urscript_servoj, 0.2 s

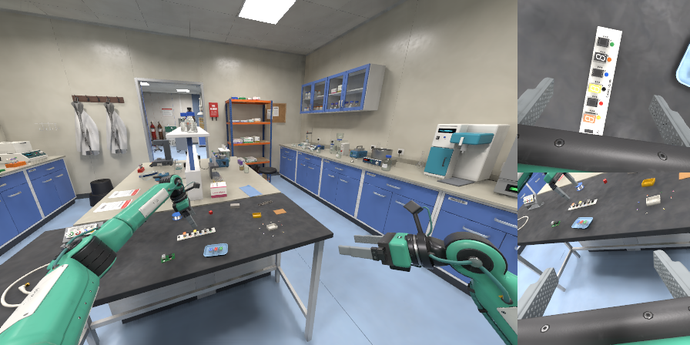R joints 52 28 -31 110 -98 68 0, 603 -30 232, 27 88 -39, 89 -38 -24, 110. L joints 69 59 -46 54 -98 91 -53, 684 636 94, 26 -23 -94, -67 -74 0, 110. Torso joints 565. Camera 141 40 553, 87 39 -29, 41 -91 0
servoj([0.9100, 0.4842, -0.5420, 1.9198, -1.7033, 1.1884, -0.0018]) # right
rq_move(0) # right
servoj([1.2124, 1.0355, -0.8094, 0.9387, -1.7071, 1.5957, -0.9207]) # left
rq_move(0) # left
set_torso([0.565])

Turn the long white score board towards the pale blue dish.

servoj([1.1935, 1.0307, -0.8107, 0.9319, -1.7025, 1.5780, -0.9356]) # left
rq_move(93) # left
